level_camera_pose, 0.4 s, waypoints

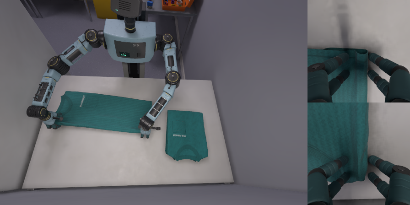R -567 1032 319, 1 100 6, -9 6 -99, 35, tips 19 -26 131, 19 26 131, -19 26 131, -19 -26 131. L 35 1032 272, 0 100 6, -9 6 -99, 35, tips 19 25 131, 19 -26 131, -19 -26 131, -19 26 131. Base. Camera 1056, 8 90 43, 100 -9 0
R358758330501600506491506401035t500500500i500500500m500500500r500500500 L509758318500600506491506401035t500500500i500500500m500500500r500500500 B500500500

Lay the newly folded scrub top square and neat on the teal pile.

R357756321498599483491483402035m500499500 L508757309498599483491483402033t500499500i500501500m500501500r500499500
